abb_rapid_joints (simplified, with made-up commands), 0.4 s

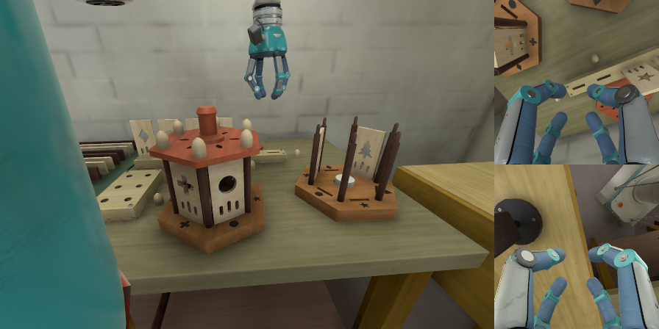R joints 82 75 -58 117 104 -98 -25, 421 -284 235, -1 -1 -100, 5 100 -1, 39, tips 0 -26 123, 26 0 123, 0 26 123, -26 0 123. L joints 77 84 -66 96 99 -89 17, 496 423 204, 5 -1 -100, -97 24 -5, 37, tips 0 25 123, 25 0 123, 0 -25 123, -25 0 123. Torso joints 418. Base. Head 52 24. Camera 156 72 245, 56 72 -42, 78 -62 -2
T_ROB_R: MoveAbsJ [81.8,74.6,-58.4,116.8,103.7,-98.1,-25.1], v10, fine, tool0;
T_ROB_R: g_MoveTo 39.2;
T_ROB_R: Set_thumb [0.0,-26.1,122.6];
T_ROB_R: Set_index [26.4,0.0,123.0];
T_ROB_R: Set_middle [0.0,26.5,122.7];
T_ROB_R: Set_ring [-26.0,0.0,122.6];
T_ROB_L: MoveAbsJ [77.5,83.6,-66.2,96.3,98.9,-88.6,16.9], v10, fine, tool0;
T_ROB_L: g_MoveTo 36.7;
T_ROB_L: Set_thumb [0.0,24.9,123.1];
T_ROB_L: Set_index [24.8,0.0,123.2];
T_ROB_L: Set_middle [0.0,-25.2,123.4];
T_ROB_L: Set_ring [-24.8,0.0,123.3];
Set_torso [417.9];
Set_base [0.0,0.0,0.0];
Set_head [51.7,24.2];

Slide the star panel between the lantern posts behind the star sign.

T_ROB_R: MoveAbsJ [81.8,74.6,-58.5,116.8,103.6,-98.1,-25.1], v10, fine, tool0;
T_ROB_R: g_MoveTo 39.0;
T_ROB_R: Set_thumb [0.0,-26.2,122.6];
T_ROB_R: Set_index [25.8,0.0,122.9];
T_ROB_R: Set_middle [0.0,26.1,122.7];
T_ROB_R: Set_ring [-26.1,0.0,122.6];
T_ROB_L: MoveAbsJ [71.0,95.6,-65.6,97.0,101.6,-85.8,20.6], v300, fine, tool0;
T_ROB_L: g_MoveTo 36.6;
T_ROB_L: Set_thumb [0.0,25.0,123.4];
T_ROB_L: Set_index [25.0,0.0,123.3];
T_ROB_L: Set_middle [0.0,-25.3,123.0];
T_ROB_L: Set_ring [-24.7,0.0,123.3];
